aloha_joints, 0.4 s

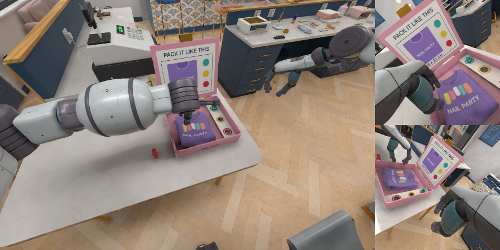R joints 105 100 -87 111 104 -50 -25, 545 -565 213, 0 0 -100, 87 50 0, 25, tips 21 35 154, 30 81 155, 6 81 154. L joints 99 18 -90 117 37 -92 87, 593 -161 140, 1 0 -100, -98 17 -1, 34, tips 21 -31 153, 30 -85 154, 6 -85 155. Torso joints 468. Base. Head -20 52. Camera 193 -26 620, 58 -21 -79, -34 -94 0
[1.727, 0.308, -1.563, 2.043, 0.649, -1.601, 1.526, 0.28, 0.021, -0.031, 0.153, 0.030, -0.085, 0.154, 0.006, -0.085, 0.155, 1.834, 1.745, -1.510, 1.933, 1.821, -0.869, -0.438, 0.21, 0.021, 0.035, 0.154, 0.030, 0.081, 0.155, 0.006, 0.081, 0.154, 0.468, 0.000, 0.000, 0.000, -0.349, 0.906]

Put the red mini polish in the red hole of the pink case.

[1.721, 0.448, -1.572, 2.181, 0.651, -1.564, 1.488, 0.29, 0.022, -0.030, 0.153, 0.030, -0.086, 0.154, 0.006, -0.086, 0.155, 1.833, 1.744, -1.510, 1.933, 1.820, -0.870, -0.437, 0.21, 0.022, 0.035, 0.154, 0.030, 0.081, 0.155, 0.006, 0.080, 0.155, 0.467, 0.000, 0.000, 0.000, -0.347, 0.907]
